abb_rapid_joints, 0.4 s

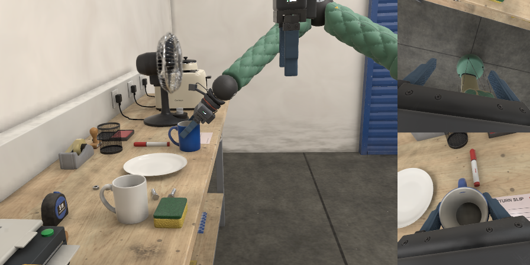R joints -48 134 33 108 -121 33 -104, 886 -334 71, 70 6 -71, 9 -100 1, 78. L joints 143 55 -112 116 126 -98 58, 584 266 365, 0 0 -100, 0 -100 0, 110. Torso joints 573. Camera 649 990 454, 13 -95 -28, -99 -13 -5
T_ROB_R: MoveAbsJ [-48.1,134.1,32.7,108.5,-120.8,33.1,-104.4], vmax, fine, tool0;
T_ROB_R: g_MoveTo 78.5;
T_ROB_L: MoveAbsJ [143.0,54.8,-111.8,115.8,125.6,-98.0,57.7], vmax, fine, tool0;
T_ROB_L: g_MoveTo 110.0;
Set_torso [573.0];

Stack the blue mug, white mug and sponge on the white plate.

T_ROB_R: MoveAbsJ [-47.3,134.3,32.4,108.4,-119.4,32.8,-105.3], vmax, fine, tool0;
T_ROB_R: g_MoveTo 68.5;
